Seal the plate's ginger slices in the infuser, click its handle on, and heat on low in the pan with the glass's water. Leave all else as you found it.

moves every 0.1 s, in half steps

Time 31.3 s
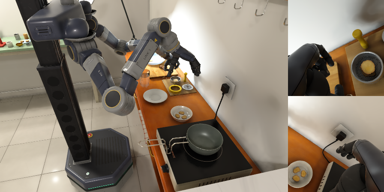C536 R543598430500600500598500519096t515488623i521606624m504606625r487607622l472604602e478596379 L548653543500600500406500466026t516482607i516425608m506456574r490460566l478461558e461622573

L454496597498564500500l501500501e408516570
L454498595498570500500e414504564
L454498597500574500500
L454498597500576500500
L454498599500576500500
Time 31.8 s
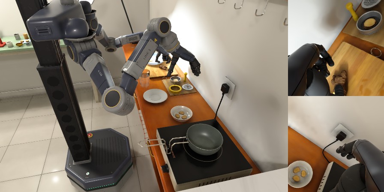C536 R543598430500600500598500519096t515488623i521606624m504606625r487607622l472604602e478597379 L535653569500600500406500533026t516482607i516425608m506456574r490460566l479461559e439623590

L455500599500574500500
L455500599500572500500
L456498597500568500500
L456498595498562500500
L456498593500554500500
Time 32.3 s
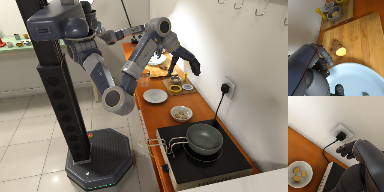C536 R543598430500600500598500519096t515488623i521606624m504606625r487607622l472604602e478597379 L523653597501600499444501583026t516482607i516425608m506456574r490460566l479461559e438612599

L463496579500542500500
L472496556500528500500e523460517
L482498533502516502500
L491500515
L496500500500500500500
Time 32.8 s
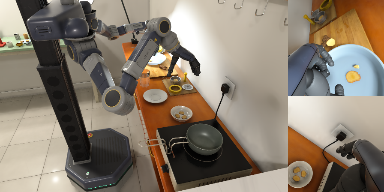C536 R543598430500600500598500519096t515488623i521606624m504606625r487607622l472604602e478596379 L518653608500600499461501592026t516482607i516425608m506456574r490460566l479461559e442604602

L498500498
hold
L496510498t500498500i500502499
L490530495502500500500t501496499i501505498m500500497r500499498l500500498
L487542493t500499499i500502499m500500499r499500500l500500501
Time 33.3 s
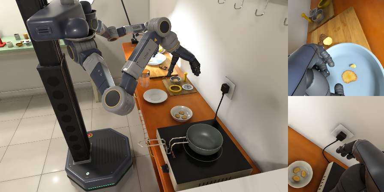C536 R543598430500600500598500519096t515488623i521606624m504606625r487607622l472604602e478596379 L517657607500600500460501592022t517479606i517428607m506456573r490459565l479461558e441606602

L487544493502500502500t500501500i500499501m500500501r500500501l500500501
L490540495t500501500m500500502
L494532496
L498520500
hold
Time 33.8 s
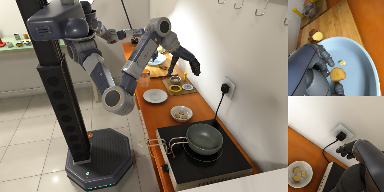C536 R543598430500600500598500519096t515488623i521606624m504606625r487607622l472604602e478596379 L515666606499600500460500592024t517480606i517426608m506456574r490460566l479461560e440610599

hold
Lt500497500i500504500
Lt500496501i500505500
Li500505500
L498498498t501497500i501505500
Lt501497500i501505500
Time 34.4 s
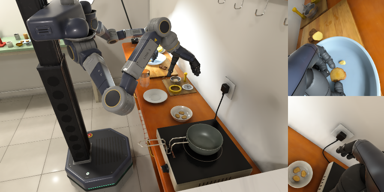C536 R543598430500600500598500519096t515488623i521606624m504606625r487607622l472604602e478596379 L515666606500600500460499592017t517476607i517432608m506456574r490460566l479461560e440610599

Li501505500
Lt500497500i500505500
Lt499500499i500501499
Lt499498498i500503498m500500497r500500497l500500498
Lt500498498
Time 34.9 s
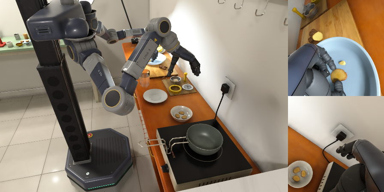C536 R543598430500600500598500519096t515488623i521606624m504606625r487607622l472604602e478596379 L515666606500600500460499592014t517475606i518436607m506456574r490460566l479461559e440610599

Lt501496499i501504499m500500497r500500497l501500497
L498500500m500500497r500500497l501499497
Lt500497499m500500497r500500497
Lm500500497r500500497l500500498
Lm500500497r500500497l500500498
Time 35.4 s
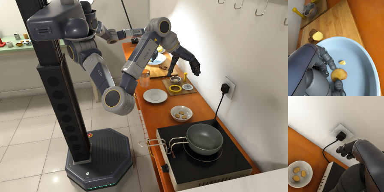C536 R543598430500600500598500519096t515488623i521606624m504606625r487607622l472604602e478596379 L515666606500600500460500592012t518473607i518435608m506456569r490460561l479460555e440610599

hold
Lm500500497r500499498l500499498
hold
hold
L498494498m500499499r499499499l500499499
L498488498
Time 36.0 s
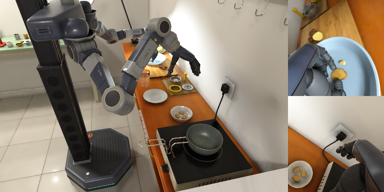C536 R543598430500600500598500519096t515488623i521606624m504606625r487607622l472604602e478596379 L515666606499600500460499592012t518473607i518435608m506456565r490459558l479459552e440610599

L500482500
L500476498
L505464484500490500500
L514456469500478500500
L524464444500464500500
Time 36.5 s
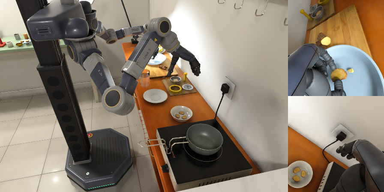C536 R543598430500600500598500519096t515488623i521606624m504606625r487607622l472604602e478596379 L517658603499600501453499588013t518473607i518435608m506455564r490458557l478458552e438611600

L537478421500452500500
L542488411500440500500e478538477
L542494409500434500500
L542496409500430498500
L542496409500426498500
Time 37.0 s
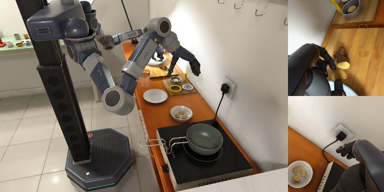C536 R543598430500600500598500519096t515488623i521606624m504606625r487607622l472604602e478596379 L527655582499600501416498555013t518473607i518435608m506455564r490458557l478458552e433621593

L542496409498424498500
L540496411498422498500
L542496411500422498500
L542496411502422500500
L542498411500424500500e598486443
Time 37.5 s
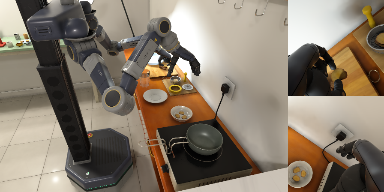C536 R543598430500600500598500519096t515488623i521606624m504606625r487607622l472604602e478596379 L540654557500600499401500485013t518473607i518435608m506455564r490458557l478458552e447627580

L544500413500428500500
L542502413502434500500
L540508411502440500500
L533520426500452498500
L524534444500466498500
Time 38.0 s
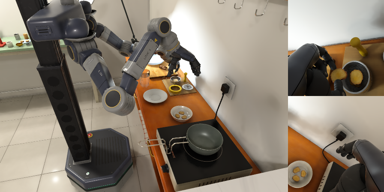C536 R543598430500600500598500519096t515488623i521606624m504606625r487607622l472604602e478596379 L552655532500600500429500430013t518473607i518435608m506455564r490458557l478458552e472619558

L512536471500480500500
L503532492500492500500
L498518500
hold
hold
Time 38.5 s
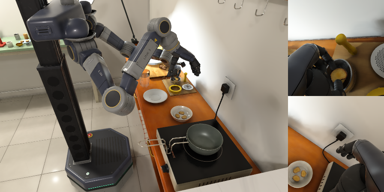C536 R543598430500600500598500519096t515488623i521606624m504606625r487607622l472604602e478596379 L554663527500600500439500421013t518473607i518435608m506455564r490458557l478458552e474618552

hold
L498500502
Lt500499499i500502499
L498498502t500501500i500499500
Lt500502500i500498500
Lt500504501i500496500
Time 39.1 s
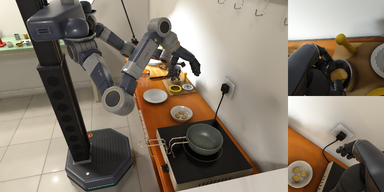C536 R543598430500600500598500519096t515488623i521606624m504606625r487607622l472604602e478596379 L555663527500600500439500421014t518473607i518434608m506455564r490458557l478458552e474618552

Lt499504500i499495500m500501503r500500502l500501502
Lm500501506r500500504
Lt499501499m500500506r500501503l501502503
L498496502m500500506r500500502l500501503
L500474498500498500500m500500504r500500502e510486503
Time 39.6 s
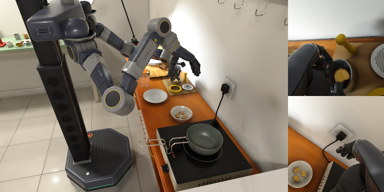C536 R543598430500600500598500519096t515488623i521606624m504606625r487607622l472604602e478596379 L555663527500600500439500421020t517477606i517429608m506456571r490459561l478460555e474618552

L506450494r500500502l500500502
L524442470500494500500m500500502r500500502
L544448445500492500500r500500502l501500502
L550470439500492500500r500500502
L544494445500492500500r500500502l500500502
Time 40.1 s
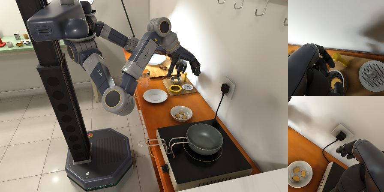C536 R543598430500600500598500519096t515488623i521606624m504606625r487607622l472604602e478596379 L563651516500600500443500418019t517477606i517429608m506456574r490459564l479460558e484606540

L539508451498494498500l500500501
L528522464498496498500r500501501
L515534481500496498500
L506526494
L498510500
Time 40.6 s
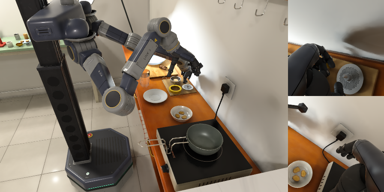C536 R543598430500600500598500519096t515488623i521606624m504606625r487607622l472604602e478596379 L571657507500600500447500415019t517477606i517429608m506456574r490460566l478460559e486595521

hold
hold
hold
hold
hold
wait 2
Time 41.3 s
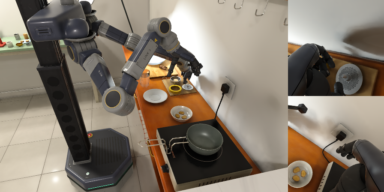C536 R543598430500600500598500519096t515488623i521606624m504606625r487607622l472604602e478596379 L571657507500600500447500415019t517477606i517429608m506456574r490460566l478460559e486595521

L498504502500518500500t500499500i500502499
L502512500500534500500t500497499i500504498m500500498r500500499
L500522500500532500500t500499500i500502499m499500500r500500501
L500528498500524500500t500497499i500503499m500500499r500500499l501500499
L498532500500514500500t500500501i500500501m500500501r500500501l501500501
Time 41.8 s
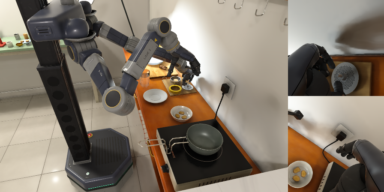C536 R543598430500600500598500519096t515488623i521606624m504606625r487607622l472604602e478596379 L571662507500600500429500429016t517475606i517432607m506456574r490460566l478460559e484603529

L496530502t500498500i500503500m500500499r500500499l501500499
L496518500t501496501i501504501m500500501r500500501l500500501
hold
Lt500496500i500504500
Lt500497500i500505500
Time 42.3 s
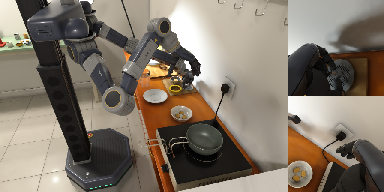C536 R543598430500600500598500519096t515488623i521606624m504606625r487607622l472604602e478596379 L571666507500600500428500431009t517471607i518437608m506456574r490460566l479461560e484604528

Li500505500
Lt500498500i500505500
Lt500501500i500501500
Lt500499498i500502498m500500499r500500499l500500499
Lt501496497i501504497m500500497r500500497l500500497
Lt501494497i501505497l501500497
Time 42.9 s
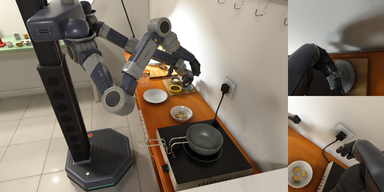C536 R543598430500600500598500519096t515488623i521606624m504606625r487607622l472604602e478596379 L571666507500600500428500431005t517468606i518441607m506456573r490460565l478460558e484604528

Lm500500497r500500497
Lt500495499i501506498m500500497r500500497l501499498
Lm500500497l501500498
Li501507497m500500497r500500497l500500498
Lm500500497r500500497l500500498
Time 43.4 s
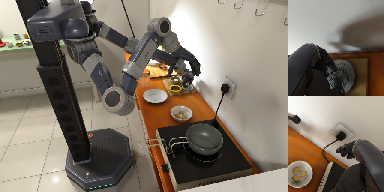C536 R543598430500600500598500519096t515488623i521606624m504606625r487607622l472604602e478596379 L571666507500600500428500431004t518467606i518441608m506456568r490460561l479460555e484604528

hold
L496492502m500500497r500499497l500499498
L490474505
L479458511
L459458523m500499498r500499499l500499499e490526563
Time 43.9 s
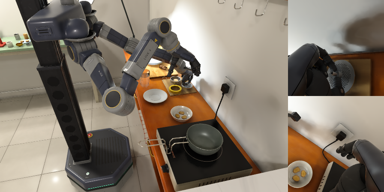C536 R543598430500600500598500519096t515488623i521606624m504606625r487607622l472604602e478596379 L570661508500600500428500431004t518467606i518441608m506456565r490459557l478459552e483606533

L446468534
L441480542
L447490552r499499499l500500499
L462498561
L474504562
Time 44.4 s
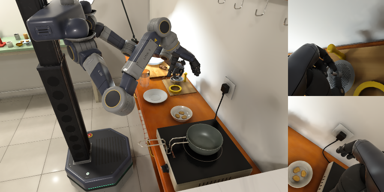C536 R543598430500600500598500519096t515488623i521606624m504606625r487607622l472604602e478596379 L556657520501600500428500431004t518467606i518441608m506455563r490458556l478458551e476616551

L485510549
L494512532
L497508516
hold
hold
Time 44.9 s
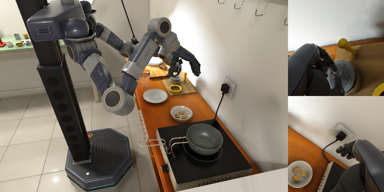C536 R543598430500600500598500519096t515488623i521606624m504606625r487607622l472604602e478596379 L555659528500600500428500431004t518467606i518441608m506455563r489458556l478458551e472619556

hold
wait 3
L500498500
hold
hold
L496506504
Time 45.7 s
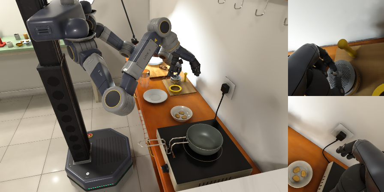C536 R543598430500600500598500519096t515488623i521606624m504606625r487607622l472604602e478596379 L555659527500600500428500431004t518467606i518441608m506455563r489458556l478458551e472619555

L496512504
L496516504
L496514502
L498508502
Le502496504
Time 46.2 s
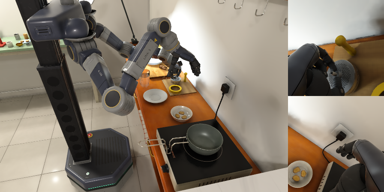C536 R543598430500600500598500519096t515488623i521606624m504606625r487607622l472604602e478596379 L555662528500600500428500431004t518467606i518441608m506455563r489458556l478458551e471620555

hold
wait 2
Rr500499500
Ri501500500m501500500r500480501l501492504
Ri502500500m502500500r501448487l503463506
Ri502500500r502437457l507439486
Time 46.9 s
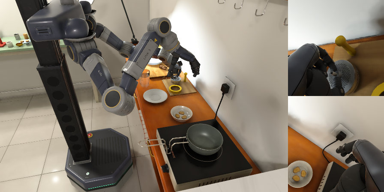C536 R543598430500600500598500519096t515488623i522605624m505606625r488582621l473591608e478596379 L555662528500600500428500431004t518467606i518441608m506455563r489458556l478458551e472620556

Rr502458447l506447460
Rr502486461l505473456
Rr501499487l501496474
Rr500500498l500500491
Rt500504501i501493501m500496500r500500497l500501495 Lt500497498i501505497r500499500
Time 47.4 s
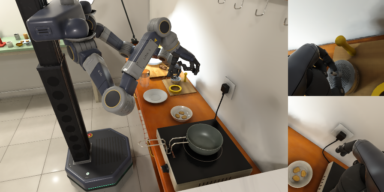C536 R543598430500600500598500519096t515488623i523606624m506606625r490540570l479539564e478596379 L555662528500600500428500431004t518467606i518441608m506455563r489458556l478458551e472620556

Rt500512501i501485501m500488500 Lt500499499i500502499r500499500
Ri500486501m500488500 L496502500t500501500i500499500r500501500
Rt500513500i500489500m500488500l500500499 Lt500503500i500498500r500501500
Rt500512500i500489500m500488500 Lt500504501i500497500
Rt500513500i500489500m500488500 Lt500505502i500496500
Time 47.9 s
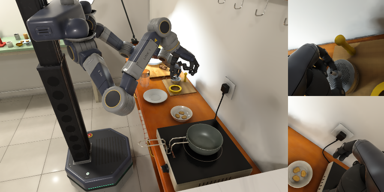C536 R543598430500600500598500519068t515505624i524586626m506590625r490540566l479539560e478597379 L555662528500600500428500431008t518470606i518439608m506455563r490458556l478458551e472620556

Rt500513500i500489500m501488500 L498500502t500503500i499496500m500500501l500500501
Rt500512500i500488500m501488500 Lt499501499m500501505r500502503
Rt500510500i500495500m500489500 Lt500499499m500500506r500501506l501502505
Rt500502500i500495500m500495500 Lt500499500i500499500m500500506l501503505
Rt500502500m500496500 Lm500500506r500500503l501502505
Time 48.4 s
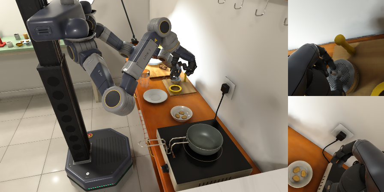C536 R543598430500600500598500519037t515521624i524573626m506572625r490540566l478539560e478596379 L555663528500600500428500431012t518472606i517435608m506456569r490459561l478460555e471620556

Rt500499500m500499500 Lm500501505r500500502l500500503
Rt500508499i499495499m500495499r500501499l500500499 Lr500500502l500499503
Rt500503500i500500499m500499500r500501500 Lr500500502l501500502
R498500506t500506499i500497499m500497499r500500499 L498492500r500500502
R504510528500500498500t500499500i500502500m500502500r500500501l501500500 L498468502r500500502
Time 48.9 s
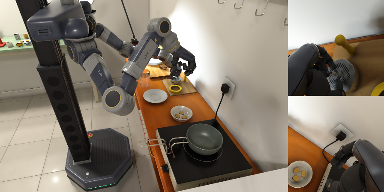C536 R543598430500600500598500519029t515525624i524569625m506569625r490540566l478539559e478597380 L555662528500600500428500431011t518472607i517434608m506457574r490460564l479461559e472620556

R510524553 L495442508t499504500i499496500
R515534577500500496500i500502501 L478430534500502500500t498512501i498488500
R518540591502500494500 L462432559t497516509i498480512e479500549
R516542595502500494500 L449448578t498519515i498478517e466510558
R516542593501500492500 L444460586500502500500t500525515i500477513e454518557
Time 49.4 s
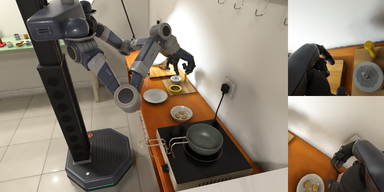C536 R548608451503600501598497519032t515524624i524570626m506571625r490540566l479539559e487601389 L548646539501600500427501431038t515488616i515413620m506457574r490460566l479461559e468620566

R518542593501500492500 L440468588t501521508i500486505e445520554
R520542593501500492500 L440472590500502502500t500512502i500492500
R518544593501500492500e532510554 L442474590t499504500i500498500
R518544591501500492500e530508554 L442472590500502502500
R518542591501500490500e526512560 L440472590
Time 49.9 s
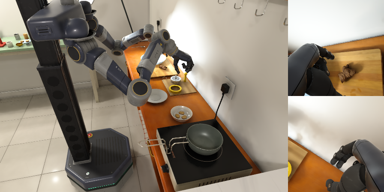C536 R554620477510599502598489519032t515524624i524570626m506571625r490540566l479539559e496604404 L532638564500600500426500433067t515509624i515398625m506457574r490460566l479461559e451625579

R518542591501500490500e522514563 L440472588500502500500
R518544591501500492500e522510567 L442472588500504500500
R520542591503500492500e521506569 L444472588
R520542591503500492500e517504571 L444472588
R520544589501500492500e513502575 L445474582
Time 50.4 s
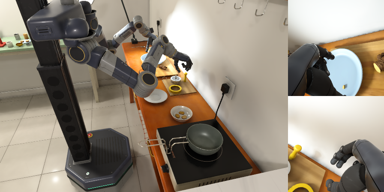C536 R560633503518598503597482518032t515524624i524570626m506571625r490540566l479539559e502606423 L516630589500600500424500435066t515509624i515398625m506457574r490460566l479461559e435627586

R518544587502500494500e511500577 L456478563500502500500
R518538583502500494500e507498576 L469484544
R514528563e502498562 L483492521
R511520541e501496542 L494496504
R505510518502500498500
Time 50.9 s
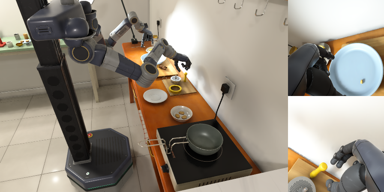C536 R565643523521598503596478519032t515524624i524570626m506571625r490540566l479539559e503605441 L509627600500600499424500435066t515509624i515398625m506457574r490460566l479461559e430627588

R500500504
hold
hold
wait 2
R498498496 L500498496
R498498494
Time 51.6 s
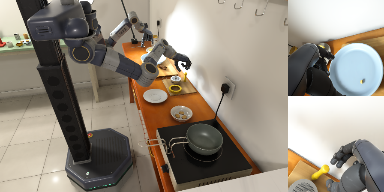C536 R565643524522597504596478519032t515524624i524570626m506571625r490540566l479539559e503605441 L509627600500600500424500435066t515509624i515398625m506457574r490460566l479461559e430626588

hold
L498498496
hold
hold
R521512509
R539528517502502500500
